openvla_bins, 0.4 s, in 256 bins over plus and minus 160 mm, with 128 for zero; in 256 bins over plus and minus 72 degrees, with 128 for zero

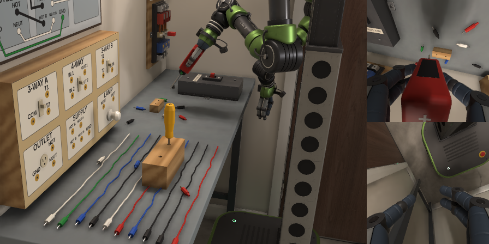R 369 -35 2086, -4 92 38, -54 30 -79, 40, tips 0 -29 145, 12 28 147, -12 28 147. L 29 -230 1721, -49 60 63, -33 54 -78, 35, tips 0 26 144, 12 -26 146, -12 -26 146. Base. Camera 1492, 4 -93 -38

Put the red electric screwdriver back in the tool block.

128 128 128 128 128 128 80 128 128 128 128 128 128 128 128 128 93 151 83 161 81 98 41 128 128 128 128 128 128 128 128 128 128 128 128
